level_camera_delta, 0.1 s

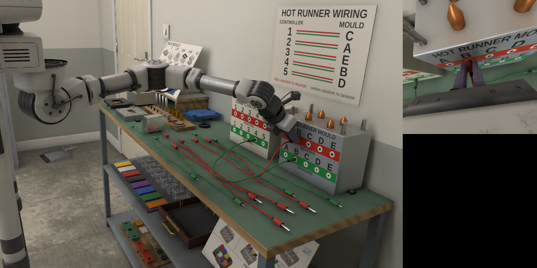R 313 372 1076, 60 72 36, 51 1 -86, 14. Base. Camera 505, 1 32 95, 100 -3 0

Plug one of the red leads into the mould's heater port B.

R498500499500500500514
